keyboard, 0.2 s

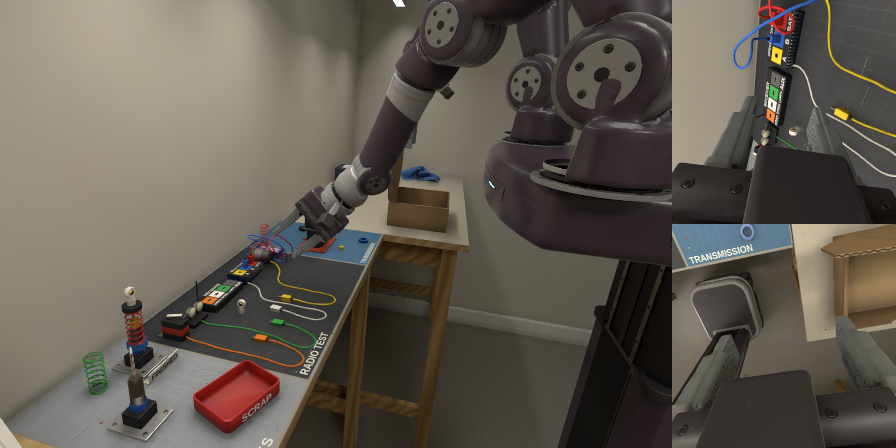R 206 129 1093, 0 100 1, 27 -1 96, 94. L -82 299 745, -69 70 19, 67 71 -22, 50. Base. Camera 1281, 1 33 94, 100 -4 0

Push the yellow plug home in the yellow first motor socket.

L> d7 f10 s13 k15 e15 j7
